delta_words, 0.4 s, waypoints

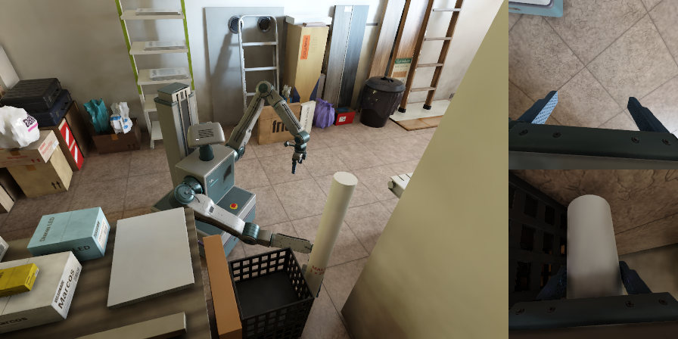R 303 1256 631, -27 57 -78, 95 1 -32, 77. L 294 965 1276, 0 100 0, 48 0 88, 110. Camera 1416, 2 61 79, 100 -3 0

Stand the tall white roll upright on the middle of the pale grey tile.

R up 103 tipnear 1 close 9 L up 99 tipaway 0
